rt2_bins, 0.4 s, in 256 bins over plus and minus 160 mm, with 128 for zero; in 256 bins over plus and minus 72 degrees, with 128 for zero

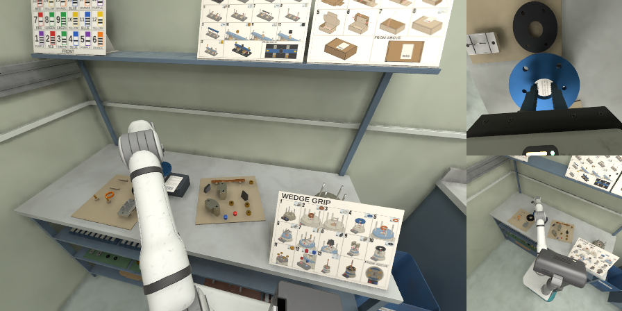R 481 -559 173, -1 0 -100, 0 -100 0, 25. Base. Head -77 36. Camera -56 64 780, 18 -79 -59, -98 -22 0

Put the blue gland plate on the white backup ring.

0 128 128 128 128 128 128 176 119 128 128 128 128
